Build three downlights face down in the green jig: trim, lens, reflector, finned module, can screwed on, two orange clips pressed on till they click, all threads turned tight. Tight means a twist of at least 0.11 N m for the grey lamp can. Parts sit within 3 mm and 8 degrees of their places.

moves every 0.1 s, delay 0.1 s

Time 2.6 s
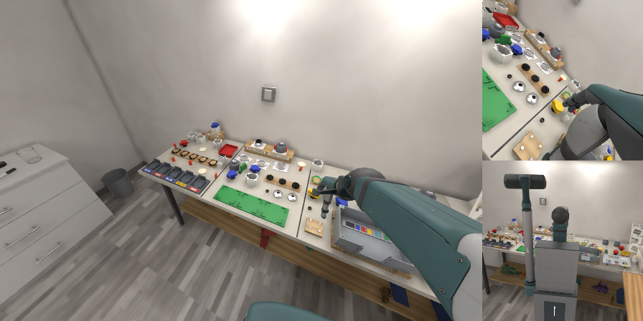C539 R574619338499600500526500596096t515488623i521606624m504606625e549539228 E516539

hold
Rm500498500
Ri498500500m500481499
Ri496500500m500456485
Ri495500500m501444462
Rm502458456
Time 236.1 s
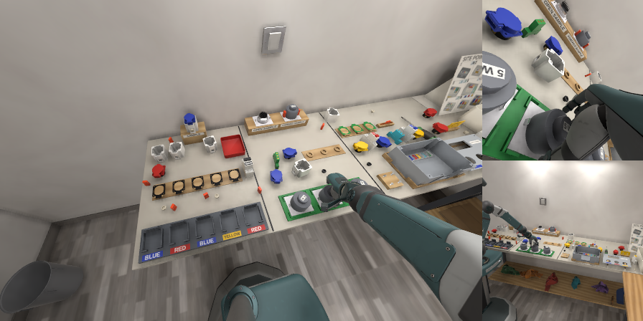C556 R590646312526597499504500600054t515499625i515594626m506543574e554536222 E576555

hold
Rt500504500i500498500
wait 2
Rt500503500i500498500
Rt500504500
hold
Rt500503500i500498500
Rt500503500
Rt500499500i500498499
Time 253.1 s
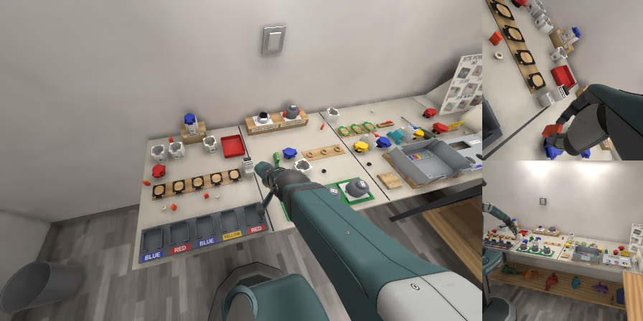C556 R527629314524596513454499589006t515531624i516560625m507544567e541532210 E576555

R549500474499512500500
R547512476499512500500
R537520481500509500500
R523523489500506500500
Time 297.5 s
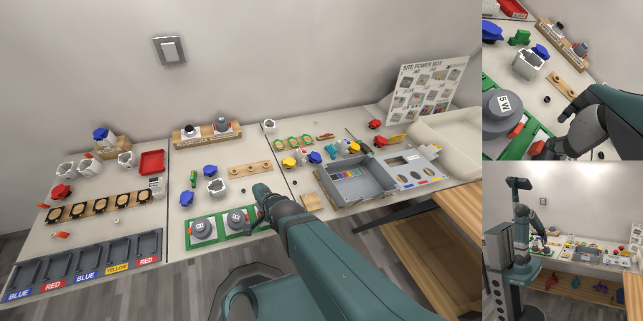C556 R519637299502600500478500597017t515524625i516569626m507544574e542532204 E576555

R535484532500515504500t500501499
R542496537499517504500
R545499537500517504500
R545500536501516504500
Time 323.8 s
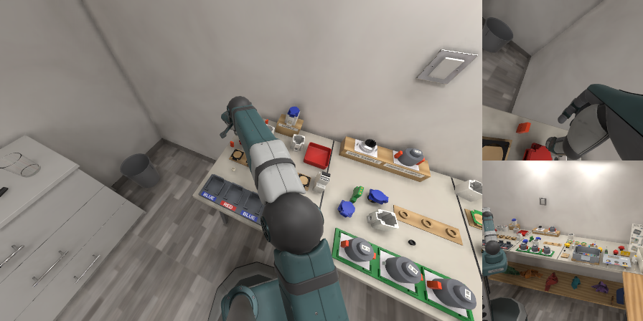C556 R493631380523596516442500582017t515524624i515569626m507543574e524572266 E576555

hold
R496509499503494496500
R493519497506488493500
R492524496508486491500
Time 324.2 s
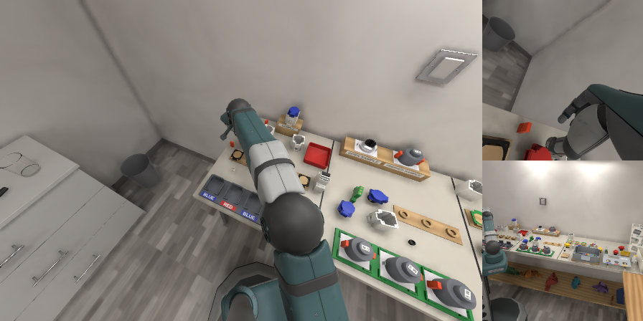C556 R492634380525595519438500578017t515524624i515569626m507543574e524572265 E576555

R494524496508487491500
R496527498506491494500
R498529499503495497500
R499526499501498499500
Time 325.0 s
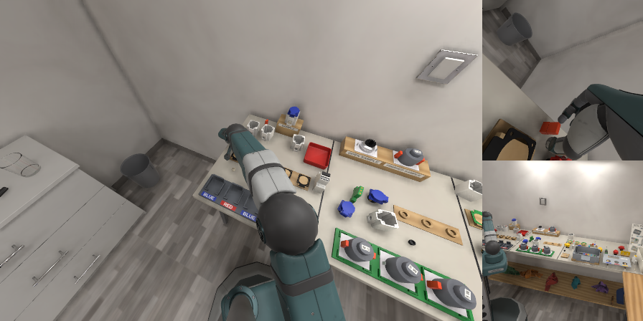C556 R491651380530589533426500567017t515524624i515569626m507543574e522573265 E576555

Rt500505500i501493500
R500500500
Rt500505500i501493500
Rt500504500i501493500
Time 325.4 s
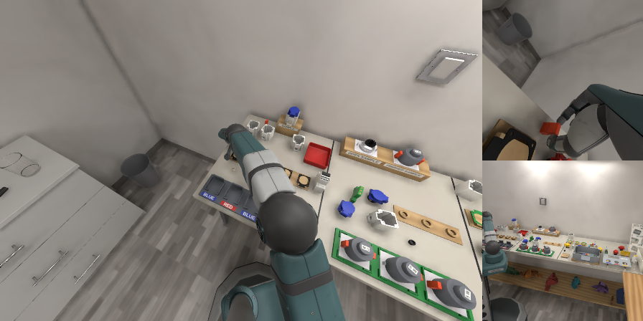C556 R491651380530589533426500567010t515528624i516563626m507543574e522573265 E576555

Rt499504500i500493500
Rt499500500i500497499
Rt500502499i500496498m500500499
R501501500497504503500m500500498
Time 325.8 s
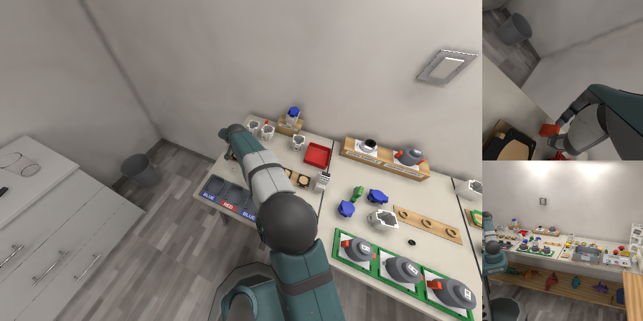C556 R490651380530589533426500567008t515529625i516559626m507543574e522573265 E576555

R501501501494508506500i500498499m500500497
R501502502493510507500
R500502502494510507500
R501503501495510507500
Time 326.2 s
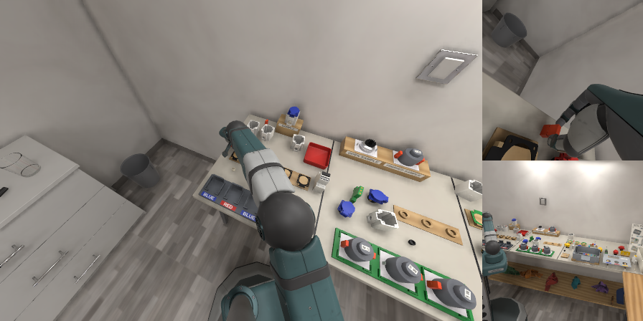C556 R491651380527593523434500575007t515529624i516559625m507543571e522575267 E576555

R501503501495509507500
R501502500497506504500
hold
R500500500
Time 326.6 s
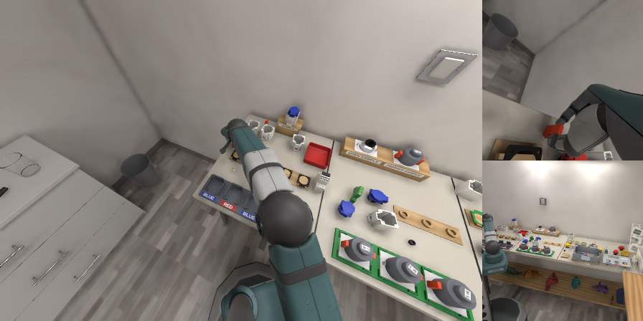C556 R491652380522596516442500581007t515529624i516559625m507543571e522578268 E576555

R500500500500500500500
R500498500
R500485500
R500470500
R501454498
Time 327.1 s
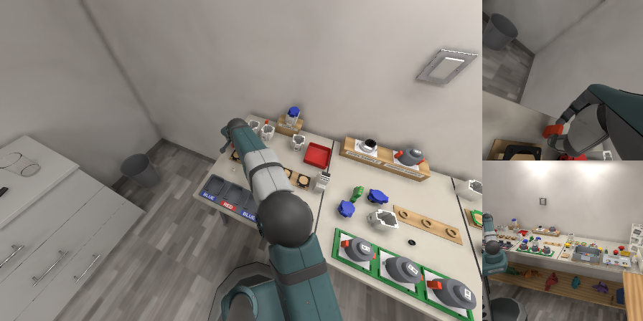C556 R491650380522596515442500582007t515529624i516559625m507543571e523577268 E576555

R504447493
R514454480500502500500
R524468465499503500500
R530482455499504500500
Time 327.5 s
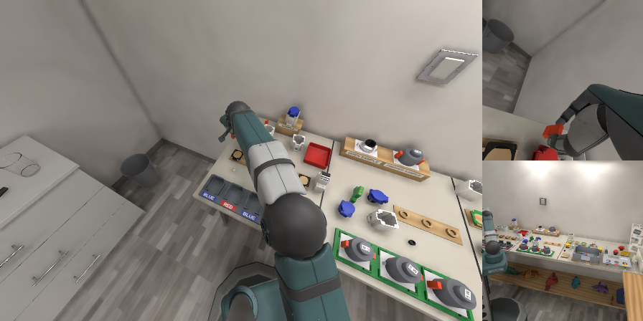C556 R493632377522596516443500582007t515529624i516559625m507543571e525567262 E576555

R533493451499504500500
R534499450499504500500
R534500450499505500500
R535500450499505500500
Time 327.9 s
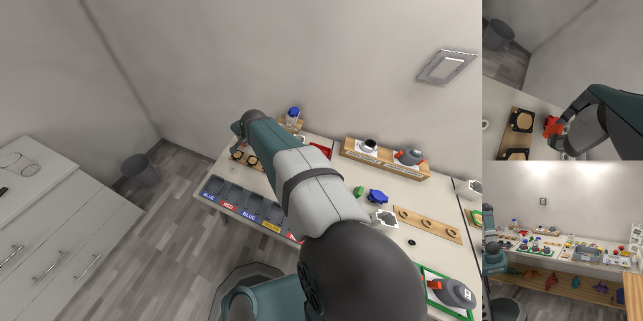C556 R506627358522597514447500585007t515529624i516559625m507543571e532549246 E576555

R535500450499505500500
R535500450499506500500
R535500450499506500500
R536500450499506500500
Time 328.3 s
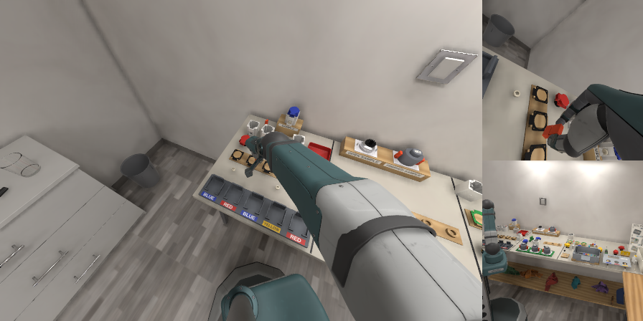C556 R520627337522597512453499588007t515529624i516559625m507543571e538538228 E576555

R536500450499507500500
R536500450499508500500
R536500451499508500500
R535500451499509500500
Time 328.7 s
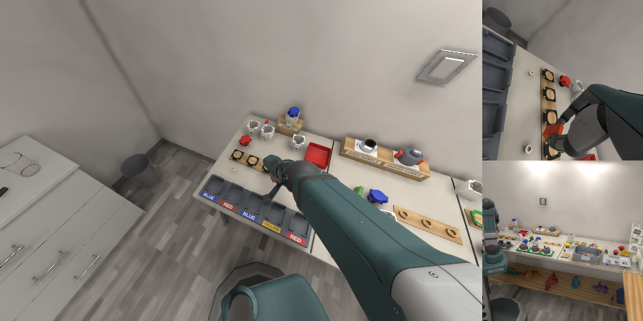C556 R534627317522597510462499592007t515529624i516559625m507543571e542532209 E576555

R534500453499509500500
R529500461499508500500
R522500472499506500500
R514500485499504500500
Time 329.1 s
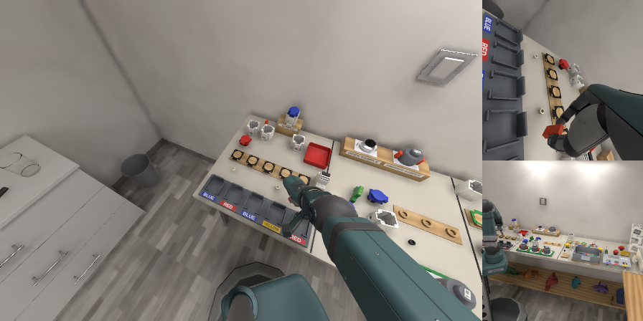C556 R546627298523597508473499596007t515529624i516559625m507543571e543531191 E576555

R507500494
hold
hold
hold
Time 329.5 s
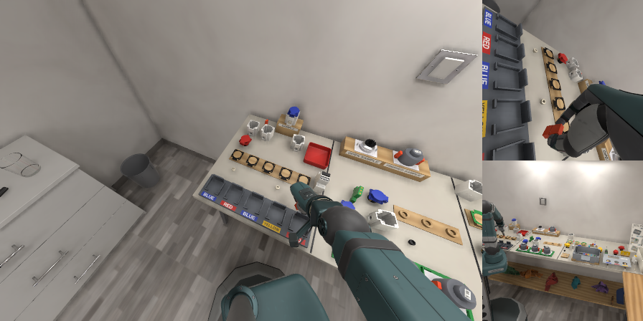C556 R549627294523597506476500597007t515529624i516559625m507543571e543531187 E576555

hold
B500500497
B501500489
B502500476
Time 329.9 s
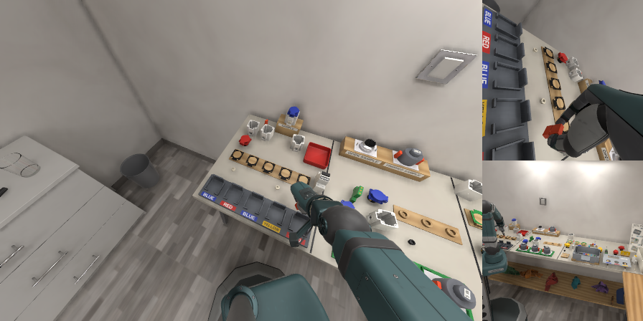C556 R550627294523597506476500597007t515529624i516559625m507543571e543531187 E576555

R501500500 B503500463
B504500451
B505500441
R501500500 B505500432
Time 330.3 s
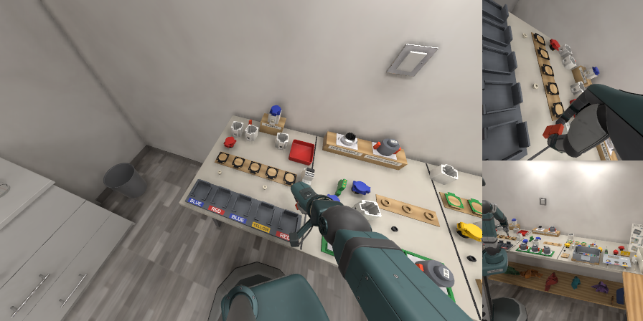C556 R550627294523597506476500597007t515529624i516559625m507543571e543531188 E576555

B506500425
B506500421
R501500500500500500500 B507499418
B507499418
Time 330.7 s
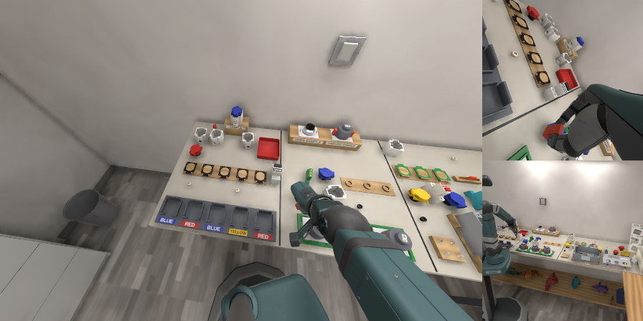C556 R550627294523597506476500597007t515529624i516559625m507543571e543531188 E576555

B506500421
B506500426
B505500431
B505500439
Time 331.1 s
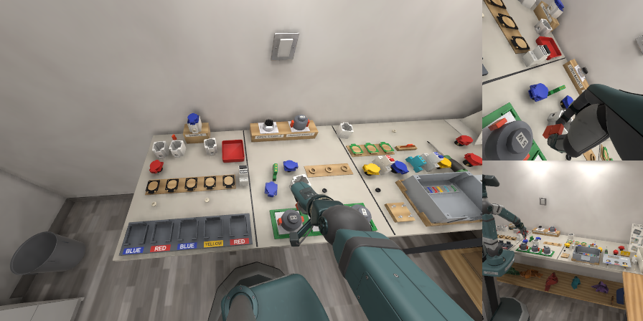C556 R550627294523597506476500597007t515529624i516559625m507543571e543531188 E576555

B504500449
R499500499 B503500462
B502500474
R499499500 B501500487
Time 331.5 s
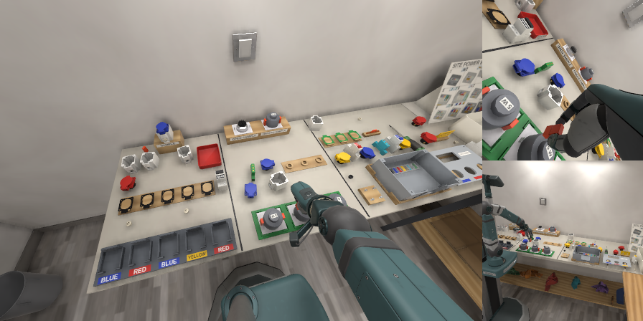C556 R550627294523597506476500597007t515529624i516559625m507543571e543531187 E576555

R499499500
hold
hold
hold
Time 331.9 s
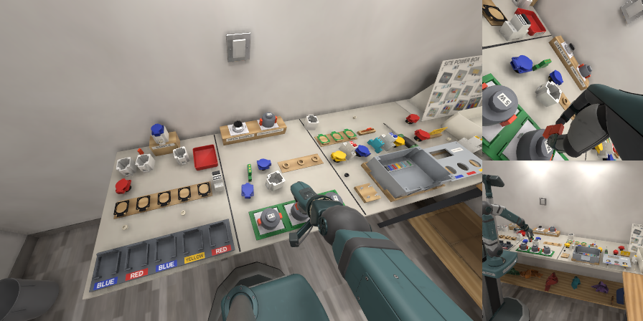C556 R550627294523597506476500597007t515529624i516559625m507543571e543531187 E576555

R498516500500499499500
R497531500500497499500t501506499i500496499m500500498
R497538501m500500497
R499534500500499499500i501496499m500500497
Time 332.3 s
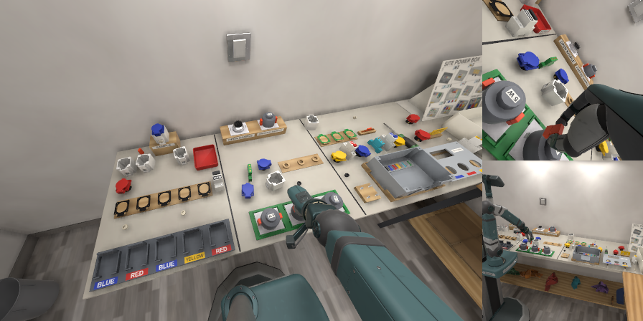C556 R549635294524597506474500597007t515530624i516559625m507544570e543531191 E576555

R501529499i501495499m500500497
R501524500
R500519500
R500514500
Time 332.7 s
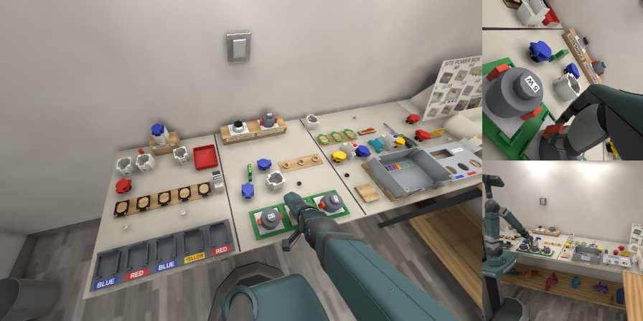C556 R549647294525597506473501596006t515530624i516559626m507544567e544531202 E576555

R500507500
R500502500
hold
hold
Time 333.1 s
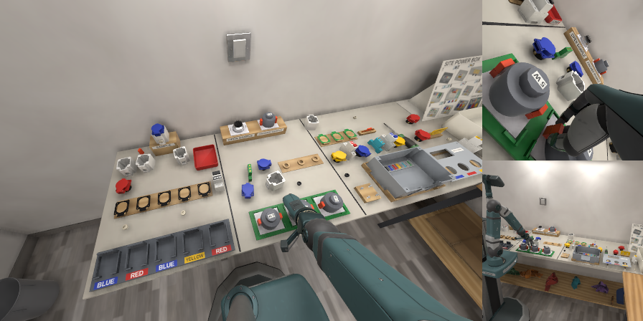C556 R549649294525597506473500596006t515530624i516559626m507544567e544532205 E576555

Rt501504499i501496499
Rt500501500i500499500
Rt500499500i500501500
Rt500497500i500503500
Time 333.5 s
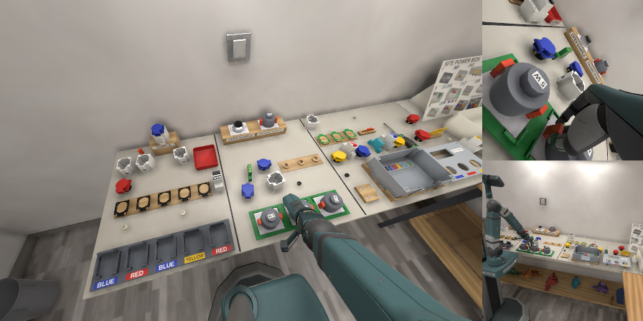C556 R549649294525597506473500596007t516530624i516560626m507544567e544532205 E576555

Rt500495500i500505500
Rt500492500i499510499m500500502
Rt500497500i499507499m500500505
hold
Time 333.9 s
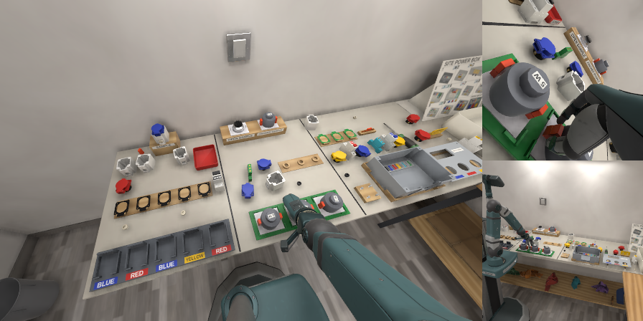C556 R549649294525597506473500596017t515524624i516567626m507544568e544532205 E576555

Rm500500505
Rm499500502
R500499501m499500502
R500492504500502501500
R501486507500504503500m500500501
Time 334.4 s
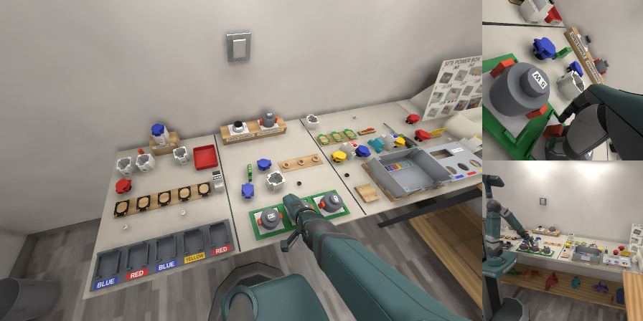C556 R549649294525597506473500596017t515524624i515569625m506543573e544532205 E576555

R502484509499509506500
R502489508498513509500
R501494508499515511500
R501499507499514510500
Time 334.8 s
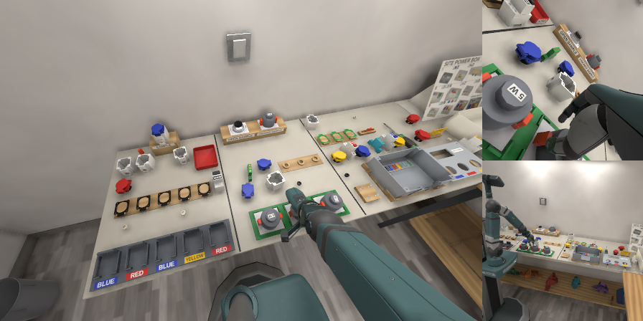C556 R549644298515599502487500599017t516524624i515569625m506543574e544531204 E576555

R501505505500509506500
R501510502
R500513500
R500517499
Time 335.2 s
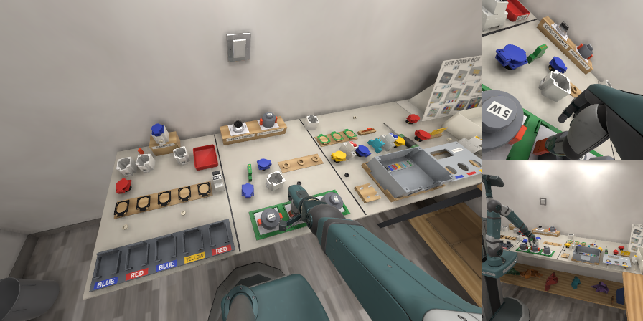C556 R549645300508600500498500600017t516524624i515569625m506543574e544532207 E576555

R500516503
R499515505500499500500t500502501
hold
hold
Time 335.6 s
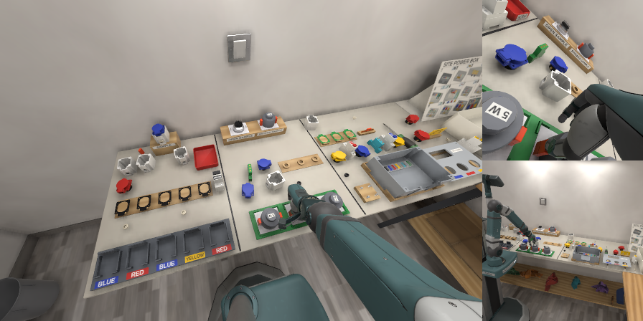C556 R549645301507600499498501600021t515521624i515569625m506543574e545532209 E576555

R501515498t500508500
R501516495
R502516493502500500500t500509500
R502515492t500508500
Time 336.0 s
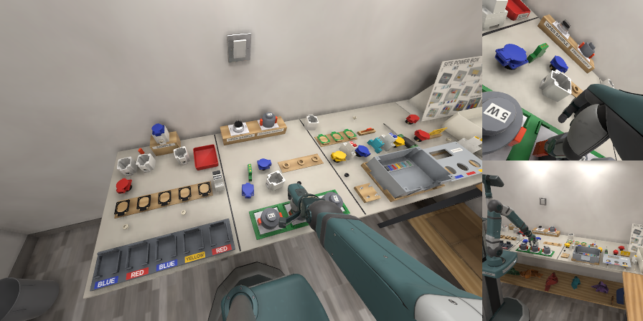C556 R549645301508600498498502600019t515522625i515569625m506543574e545532209 E576555

hold
hold
R500516502t498500500
R500516504t498499501
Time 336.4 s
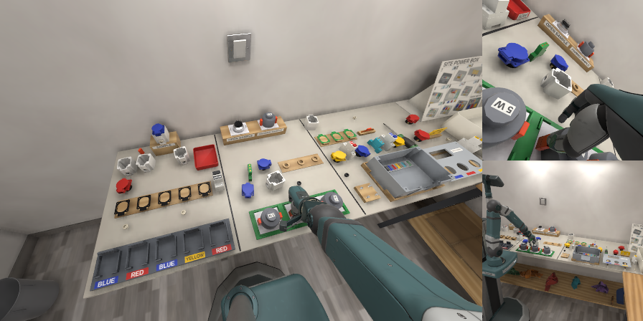C556 R549645299507600498499502600012t516529624i515569625m506543574e545532207 E576555

R500516503
Rt499501501
hold
Rt499502500
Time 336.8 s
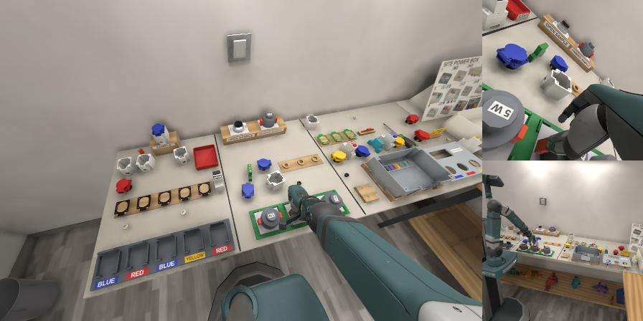C556 R549645300507600498498502600016t515525624i515569625m506543574e545532208 E576555

hold
hold
R500503500
R501489500t499501501
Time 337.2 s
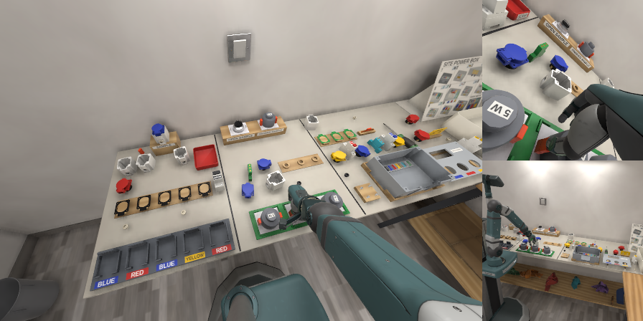C556 R549645300507600498498502600016t515525624i515569625m506543574e545532208 E576555

R507470503503502500500
R516458504502506501500t500499500
R532467509501512502500
R546485514501516503500
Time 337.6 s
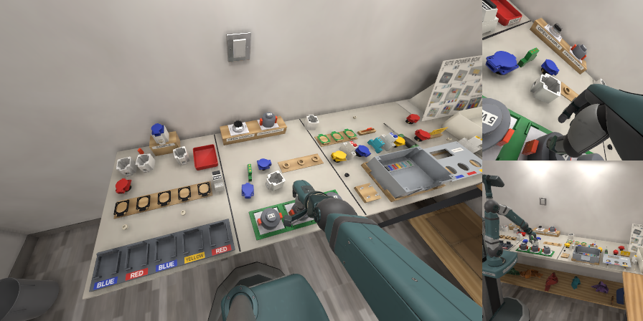C556 R553633301506600499504500600016t514526625i515569625m506543574e544531200 E576555

R554496517501517503500
R557500516501517503500
R558501516501517503500
R559501516501516503500
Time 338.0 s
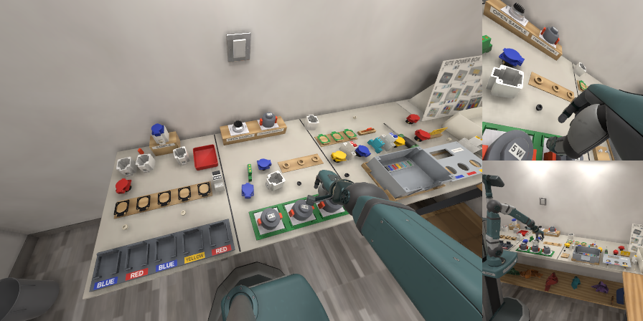C556 R571631307502600499525500597016t514525625i515569625m506543574e546532206 E576555

R559500515501515502500
R559501515502515502500
R558501515502514502500
R558501515502514502500
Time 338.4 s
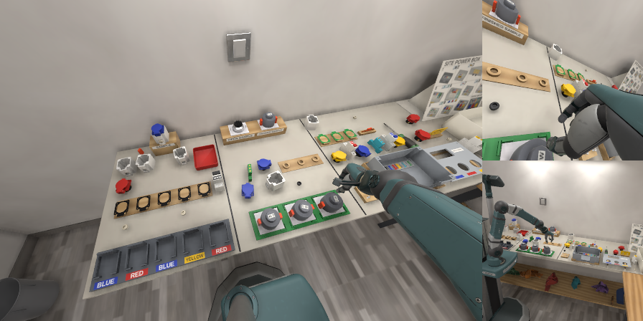C556 R593631314497600501545501589016t514525625i515569625m506543574e553534216 E576555

R557501515502513502500
R555500514503512502500
R546501511502509501500
R533501507502507501500
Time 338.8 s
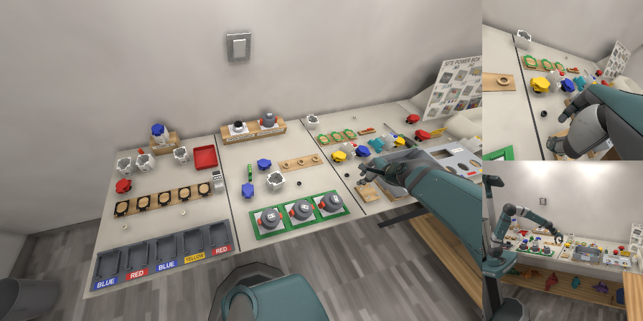C556 R615631321493600504561501579016t514525625i515569625m506543574e563539226 E576555

R518500504
hold
R502500499
hold
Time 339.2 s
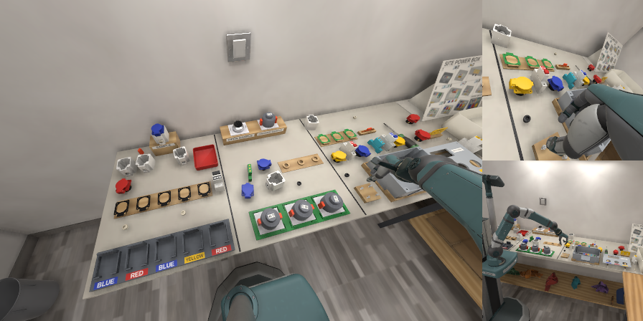C556 R624631323493600506566500575016t514525625i515569625m506543574e567542229 E576555

hold
hold
B498500500
B492500500
B484500499
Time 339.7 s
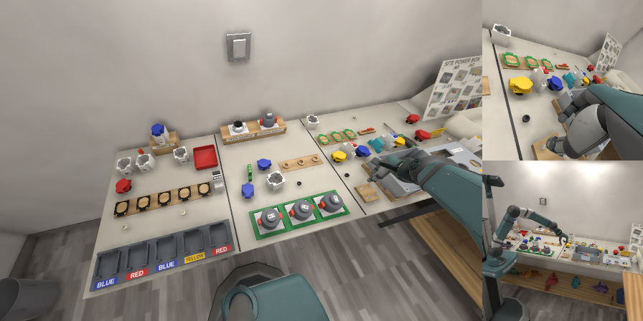C556 R624631323493600506566500575016t514525625i515569625m506543574e567542229 E576555

B475500500
B466500500
B458500500
B451500500
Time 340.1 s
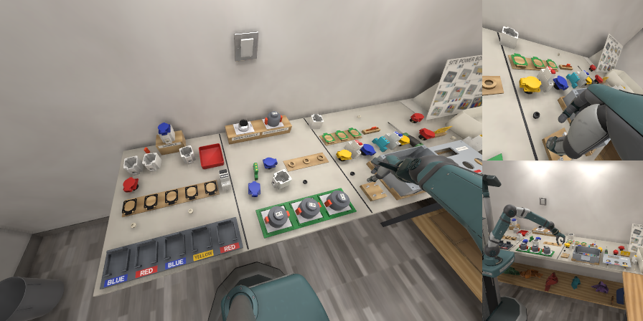C556 R624631323493600506566500575016t514525625i515569625m506543574e566542229 E576555

B444500500
B438500500
B434500500
B430500500
